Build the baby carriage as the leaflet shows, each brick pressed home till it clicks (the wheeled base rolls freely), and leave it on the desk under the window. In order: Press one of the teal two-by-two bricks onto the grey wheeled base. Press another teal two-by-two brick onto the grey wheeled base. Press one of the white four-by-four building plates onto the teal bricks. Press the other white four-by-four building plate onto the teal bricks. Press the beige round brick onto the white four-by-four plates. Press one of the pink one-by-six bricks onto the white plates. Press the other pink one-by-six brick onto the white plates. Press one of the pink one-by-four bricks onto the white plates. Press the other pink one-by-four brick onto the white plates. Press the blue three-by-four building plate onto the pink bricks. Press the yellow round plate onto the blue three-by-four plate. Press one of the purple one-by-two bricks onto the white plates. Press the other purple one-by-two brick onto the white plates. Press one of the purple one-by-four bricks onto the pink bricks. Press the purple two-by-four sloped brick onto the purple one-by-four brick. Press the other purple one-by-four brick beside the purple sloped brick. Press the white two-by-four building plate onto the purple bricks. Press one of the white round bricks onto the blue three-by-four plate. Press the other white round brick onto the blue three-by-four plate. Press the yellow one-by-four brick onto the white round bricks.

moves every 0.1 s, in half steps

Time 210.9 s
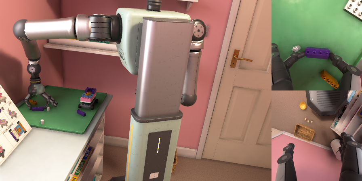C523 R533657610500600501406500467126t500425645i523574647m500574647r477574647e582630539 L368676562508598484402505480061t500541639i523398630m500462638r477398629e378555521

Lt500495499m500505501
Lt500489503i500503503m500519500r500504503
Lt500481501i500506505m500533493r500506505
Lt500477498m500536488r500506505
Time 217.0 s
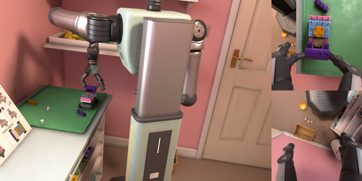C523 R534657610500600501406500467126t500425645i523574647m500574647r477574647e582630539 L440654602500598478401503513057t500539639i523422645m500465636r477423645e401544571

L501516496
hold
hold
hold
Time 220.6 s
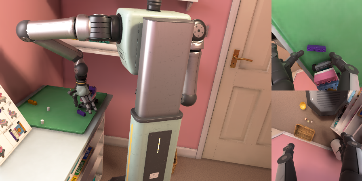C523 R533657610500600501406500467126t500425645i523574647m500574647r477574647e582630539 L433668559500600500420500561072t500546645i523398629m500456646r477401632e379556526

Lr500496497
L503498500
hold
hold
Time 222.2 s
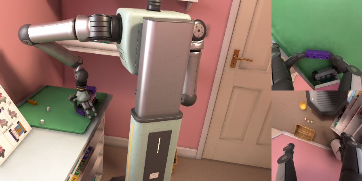C523 R533657610500600501406500467126t500425645i523574647m500574647r477574647e582630539 L433676558500600500421500561057t500540640i523402633m500465639r477402633e380561528

L501486499t500474491i500506505m500533486r500506505
L501468499i500506505r500506505
L503442500i500507505r500507505
L503420505500498500500i500507505e493460493
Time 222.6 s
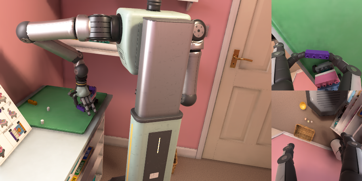C523 R533657610500600501406500467126t500425645i523574647m500574647r477574647e582630539 L433667558500600500420500560057t500539639i523409639m500464639r477409639e379557525

L505410521500490500500
L508410539499482501500i500504502r500503502
L513424560499476501500i500502501r500504502
L515442576500470500500
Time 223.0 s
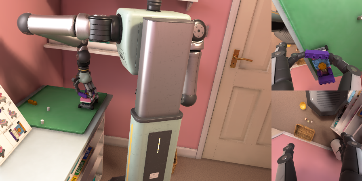C523 R533657610500600501406500467126t500425645i523574647m500574647r477574647e582630539 L435649569500600500412500548057t500538639i523413641m500464639r477414641e379549530

L516464584500466500500t500476492i500503502m500534486
L515484586500464500500r500504502e524484575
L515494586500464500500
L514498580500468500500i500501500r500504502
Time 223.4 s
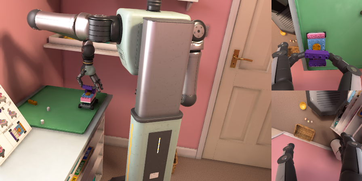C523 R533657610500600501406500467126t500425645i523574647m500574647r477574647e582630539 L438646588500600500403500523057t500538639i523416643m500464639r477417643e384545546

L513498560500476500500
L509498538500484500500r500503501
L504498517i500502501r500503501
Li500504502r500503501
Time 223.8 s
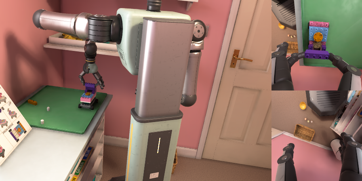C523 R534657610500600501406500467126t500425645i523574647m500574647r477574647e582630539 L439646595500600500401500513057t500538639i523417643m500464639r477421645e388546553

hold
hold
hold
L501498499500498500500
L501500499
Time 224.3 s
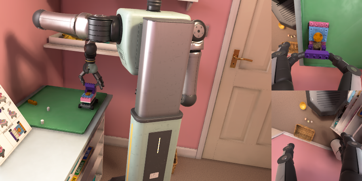C523 R534657610500600501406500467126t500425645i523574647m500574647r477574647e582630539 L439646595500600500401500513057t500538639i523420644m500464639r477422645e388546553

L501504501
L501512501497500500500
L501522501
L503522500
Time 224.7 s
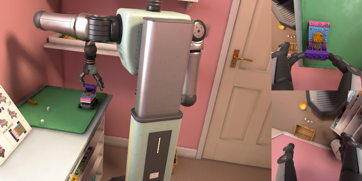C523 R534657610500600501406500467126t500425645i523574647m500574647r477574647e582630539 L439649595500600498401500512057t500538639i523420645m500464639r477422645e388547554

L500514500
L501506499
L503502500
hold
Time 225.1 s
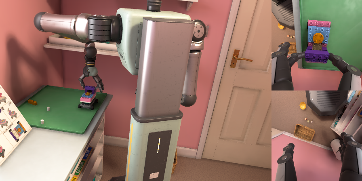C523 R533657610500600501406500467126t500425645i523574647m500574647r477574647e582630539 L439652596500600498401500512057t500538639i523420645m500464639r477422645e389549554

L501500501
hold
L501500501
hold
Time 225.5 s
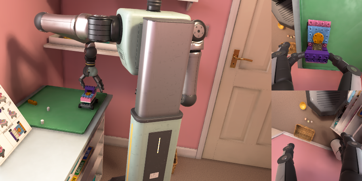C523 R534657610500600501406500467126t500425645i523574647m500574647r477574647e582630539 L439652596500600499401500512057t500538639i523420645m500464639r477422645e389549555

L501500501
L501502501
L503502500
L501504499
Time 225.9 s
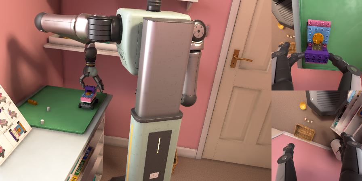C523 R533657610500600501406500467126t500425645i523574647m500574647r477574647e582630539 L439652597500600499401500512057t500538639i523420645m500464639r477422645e389549555

L501508499
L501508499
L501508499
hold
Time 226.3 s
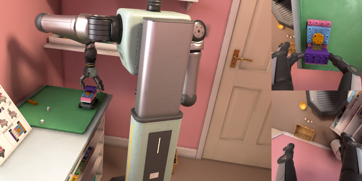C523 R534657610500600501406500467126t500425645i523574647m500574647r477574647e582630539 L439653597500600499401500512057t500538639i523420645m500464639r477422645e389550555

hold
L503502497t500482495i500501500m500527492
L503498497t500494499m500510499
Lt500500501i500499500m500500501
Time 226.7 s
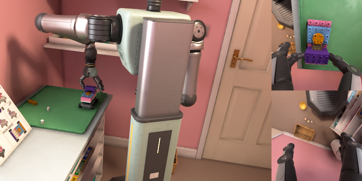C523 R534657610500600501406500467126t500425645i523574647m500574647r477574647e582630539 L439653597500600499401500512058t500539639i523421645m500464639r477422645e389550555

Lt500500501i500499500m500499502
Lt500499501
L501496499t500499502m500500503
L501486499t500501504m500498505
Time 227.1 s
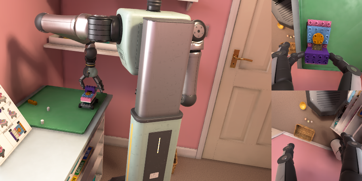C523 R533657610500600501406500467126t500425645i523574647m500574647r477574647e582630539 L439653597500600498401500512062t500541640i523420645m500461641r477422645e389550555

L500470497t500502506m500497507
L494450492500496500500t500502506m500498505
L482442484500490500500t500499498i500478485m500500497r500475484e483458474
L460454470500480500500t500498494m500503493e475462450
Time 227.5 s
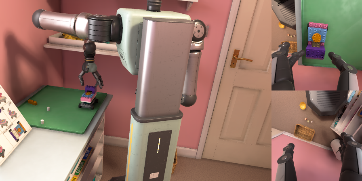C523 R534657610500600501406500467126t500425645i523574647m500574647r477574647e582630539 L437644595500600499400500509066t500543646i523417643m500459647r477418643e387544551

L444476458500470500500t500500496i500481486e466482430
L434490451501466499500t500503500m500502495e471496415
L431498451501466499500t500500497
L432500450499466499500t500496496i500499499m500502500r500500499
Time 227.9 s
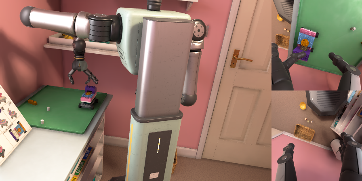C523 R533658610500600501406500467126t500425645i523574647m500574647r477574647e582630539 L423641585502600500401502485063t500543642i523398629m500462639r477398629e380542533

L432498450500464500500t500492495i500503503m500506501r500503502
L434498451500464500500t500499497i500499500m500499500r500499500
L432498450500466500500t500499501i500501501m500503499r500500501
L431498451500466500500t500498501i500504503m500506497r500502502
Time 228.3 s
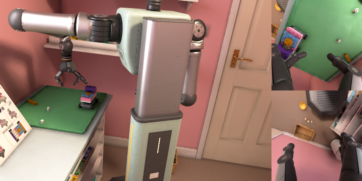C523 R533657610500600501406500467126t500425645i523574647m500574647r477574647e582629539 L408641575502600500409502459056t500538638i523398630m500464639r477398629e377543513

L432498450501466499500t500502500i500499499m500498499r500499500
L434498451501466499500t500502499m500496500
L434498451501466501500i500496497
L434498451501466501500t500502499i500496496
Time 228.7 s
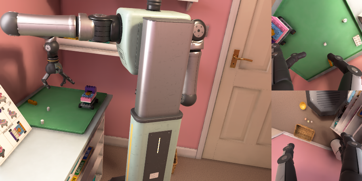C523 R533657610500600501406500467126t500425645i523574647m500574647r477574647e582629539 L392641564503600502423504437058t500539638i523400632m500463639r477398630e378545495

L434500451500466500500
L432510450500464500500i500498498
L434524451500466500500
L437546454501468501500
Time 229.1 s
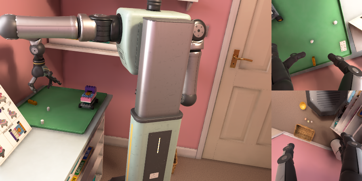C523 R533657610500600501406500467126t500425645i523574647m500574647r477574647e582629539 L377643554503600503442504419060t500540637i523398629m500462639r477398629e381546484

L441564458501470501500
L444574461501470501500
L447576463501472501500
L447578460501472501500
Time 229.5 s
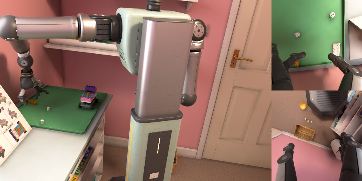C523 R533657610500600501406500467126t500425645i523574647m500574647r477574647e582629539 L364659545502600504462505408060t500540637i523397629m500462639r477398629e382547483

L448572462501474501500
L459556468501478501500
L473536479501486501500
L488516486501492501500
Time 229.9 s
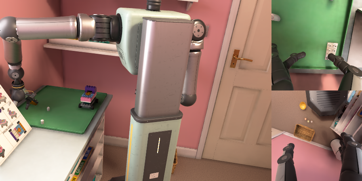C523 R533657610500600501406500467126t500425645i523574647m500574647r477574647e582629539 L354672538501600505477505403060t500540637i523397629m500462639r477398629e380548487

hold
L503496500500500500500
hold
hold
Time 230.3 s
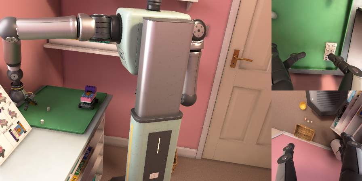C523 R533657610500600501406500467126t500425645i523574647m500574647r477574647e582629539 L354673538501600505478505403060t500540637i523397629m500462639r477398629e380548488

hold
L501502499
L501506496
L501506496
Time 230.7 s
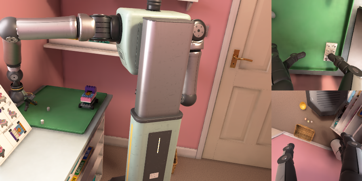C523 R533657610500600501406500467126t500425645i523574647m500574647r477574647e582629539 L354674538501600505478505403060t500540637i523397629m500462639r477398629e380549488

hold
L503500500
hold
L504500501
L509500505
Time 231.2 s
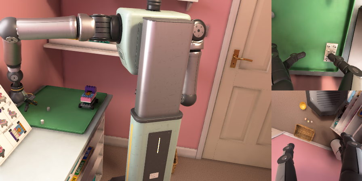C523 R533657610500600501406500467126t500425645i523574647m500574647r477574647e582629539 L354675538501600505478505403060t500540637i523397629m500462639r477398629e380549489

L515500513
L519498517
L524498521
L524500524
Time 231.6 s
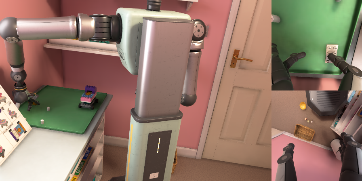C523 R533657610500600501406500467126t500425645i523574647m500574647r477574647e582629539 L358675541501600505478505403060t500540637i523397629m500462639r477398629e380549490

L524500524
L521500522
L516498515
L510498509
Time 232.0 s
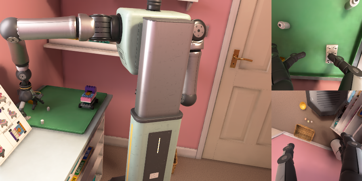C523 R533657610500600501406500467126t500425645i523574647m500574647r477574647e582629539 L362675546501600505478505403060t500540637i523397629m500462639r477398629e379550493

hold
L503498500
Lt500499500
hold
L501496499t500497498m500501498
L501492499t500494493m500505493
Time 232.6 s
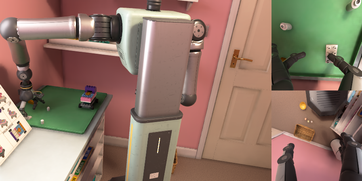C523 R533657610500600501406500467126t500425645i523574647m500574647r477574647e582629539 L362675547501600505478505403058t500539636i523397629m500463638r477398629e379550493

L501486496t500491492m500508492
L502478486500496500500t500490494m500510494
L500472476500492500500t500498502i500502501m500505500r500501501
L498478463500488500500t500506504i500499500m500499499r500500499
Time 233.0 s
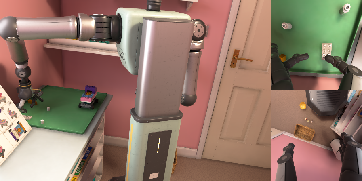C523 R533657610500600501406500467126t500425645i523574647m500574647r477574647e582629539 L362671543501600505482505402041t500531631i523399630m500472632r477398630e380548488

L496490456500486500500t500504500m500500499
L498502463500490500500t500500498m500502499r500499499
L499506477500494500500t500497497
L501504487t500496499
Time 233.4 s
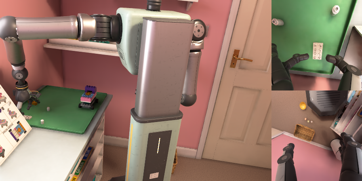C523 R533657610500600501406500467126t500425645i523574647m500574647r477574647e582629539 L361671536501600505489505401041t500532629i523397628m500473631r477397628e382547483

hold
L503498500t500497500
Lt500495498i500502502m500507497r500502502
L503500500t500498500i500500501m500501500r500500501
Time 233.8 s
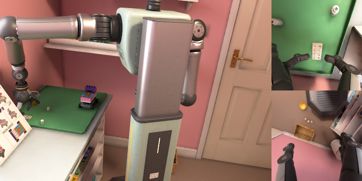C523 R533657610500600501406500467126t500425645i523574647m500574647r477574647e582629539 L361671536501600505489505401034t500528629i523397629m500476630r477398629e382547483

L503508500501498501500m500499500
L503518503501496501500m500497501
L504530501500496500500
L503538500i500499499r500499499
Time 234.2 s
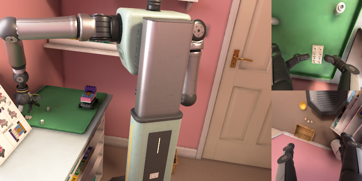C523 R533657610500600501406500467126t500425645i523574647m500574647r477574647e582629539 L361677537501600505491505401036t500528629i523399630m500474630r477398630e381548486

L501528499
L501512499
L501502499
hold
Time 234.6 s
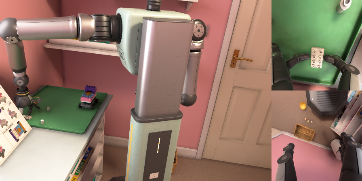C523 R533657610500600501406500467126t500425645i523574647m500574647r477574647e582629539 L361680537500600505491505401036t500528629i523399630m500474630r477399630e380549489

Lt500498500i500499499m500501500
Lt500495500m500505500
Lt500491500m500508500
Lt500499500m500502500r500499499
Lt500495498i500501500m500508497r500501501
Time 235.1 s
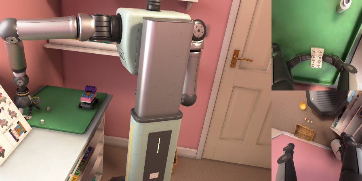C523 R533657610500600501406500467126t500425645i523574647m500574647r477574647e582629539 L361680536500600505491505401027t500523629i523399631m500479631r477399630e380550489

Lt500499499i500501501m500504498r500502502
Lt500498499i500501501
Lt500498499
Lt500497499m500504499
hold
L503498500t500497499
L504486501
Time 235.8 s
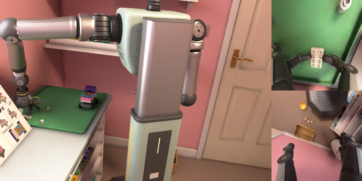C523 R533657610500600501406500467126t500425645i523574647m500574647r477574647e582629539 L361680537500600505491505401026t500523628i523401632m500480630r477400632e380549489

L509470505
L522444514t500496499m500505498r500501501
L538426526
L549420536t500495498i500501501m500507497r500502501
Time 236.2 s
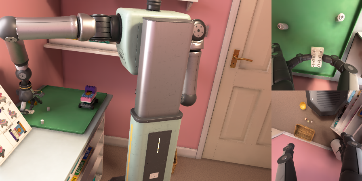C523 R533657610500600501406500467126t500425645i523574647m500574647r477574647e582629539 L366669540500600506491506401025t500523629i523401632m500480630r477401632e382547483

L555422541t500494498i500502501m500508497
L558424544500502500500m500509497r500501501
L560426543t500493497i500501501m500510496r500505503
L563430546i500505503m500511495r500506504
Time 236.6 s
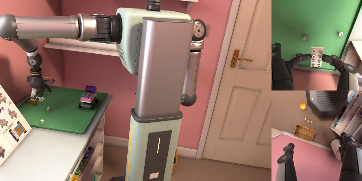C523 R533657610500600501406500467126t500425645i523574647m500574647r477574647e582629539 L378653549500600506490506401025t500522629i523403634m500480631r477403634e382545481

L567436552t500492496i500506504m500512494r500504503
L572454554499502499500i500504503m500513494r500503502
L578470559i500503502m500512495r500503502
L583484564t500495497m500508497r500502501
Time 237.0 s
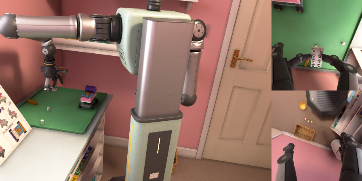C523 R533657610500600501406500467126t500425645i523574647m500574647r477574647e582629539 L393643561500600505489505401024t500522629i523408637m500480630r477409638e379546491

L583494564t500496498i500500499m500505498r500499499e482502592
L584498562500502500500i500497498r500497498e487498601
L583498564i500496497r500496497
L584498562
